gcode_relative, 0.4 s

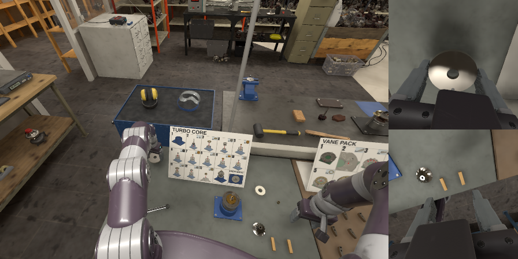R 331 -301 1093, 1 0 -100, 1 -100 0, 62. L 540 415 929, 1 1 -100, 1 -100 -1, 77. Base. Camera 22 24 1785, 67 19 -72, 28 -96 0

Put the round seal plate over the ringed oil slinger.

T1 G91 G1 X-0.3 Y0.1 Z0.1
T2 G91 G1 X-38.8 Y-19.4 Z81.4 A0.0 B0.0 C0.0 S66.9
